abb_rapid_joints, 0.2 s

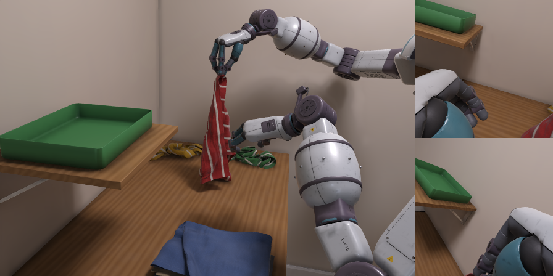R joints 77 68 -42 107 88 -58 -3, 714 -328 465, 23 18 -96, 77 57 29, 0, tips 19 46 154, 29 61 154, 6 58 153. L joints 44 23 -48 135 4 -90 100, 565 -81 285, 29 -65 -70, -91 -41 0, 59, tips 21 -18 153, 30 -98 155, 6 -97 155. Torso joints 525. Base. Camera 468 974 669, 20 -92 -33, -97 -23 4
T_ROB_R: MoveAbsJ [76.8,68.5,-42.5,107.4,88.3,-57.9,-3.0], vmax, fine, tool0;
T_ROB_R: g_MoveTo 0.0;
T_ROB_R: Set_thumb [19.2,45.8,153.5];
T_ROB_R: Set_index [29.1,61.3,154.4];
T_ROB_R: Set_middle [6.2,58.4,152.6];
T_ROB_L: MoveAbsJ [44.4,22.5,-48.2,135.5,4.0,-89.6,99.9], vmax, fine, tool0;
T_ROB_L: g_MoveTo 58.8;
T_ROB_L: Set_thumb [21.3,-18.3,152.9];
T_ROB_L: Set_index [29.8,-97.5,154.7];
T_ROB_L: Set_middle [5.8,-97.4,154.5];
Set_torso [524.7];
Set_base [0.0,0.0,0.0];

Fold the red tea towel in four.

T_ROB_R: MoveAbsJ [79.7,67.8,-41.5,107.5,86.2,-60.3,1.6], vmax, fine, tool0;
T_ROB_R: Set_thumb [22.9,62.0,148.4];
T_ROB_R: Set_index [28.7,50.8,150.5];
T_ROB_R: Set_middle [6.4,57.7,152.2];
T_ROB_L: MoveAbsJ [44.4,22.5,-48.2,135.4,4.0,-89.6,99.8], vmax, fine, tool0;
T_ROB_L: g_MoveTo 58.5;
T_ROB_L: Set_thumb [21.2,-18.6,152.9];
T_ROB_L: Set_index [29.9,-97.4,154.9];
T_ROB_L: Set_middle [5.8,-96.7,154.7];
